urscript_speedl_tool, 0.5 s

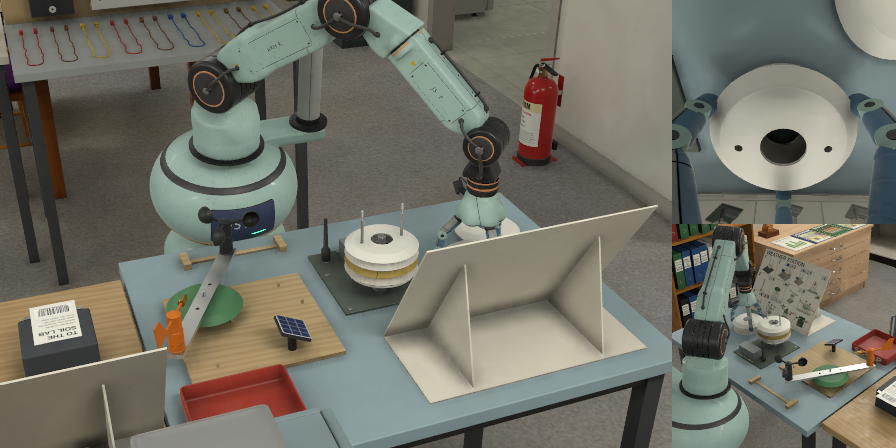R 274 941 1529, 0 100 0, 99 0 -15, 131, tips 0 -74 147, 64 36 147, -63 36 147. Base. Camera 979, 0 49 87, 100 0 0

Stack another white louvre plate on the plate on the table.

speedl(in_tool([0.000, 0.001, 0.025, 0.00, 0.00, 0.00]), a=5)
rq_move(46)
set_thumb([0.000, -0.008, -0.001])
set_index([0.008, 0.005, -0.001])
set_middle([-0.008, 0.005, 0.000])
set_base([0.000, 0.000, 0.000])
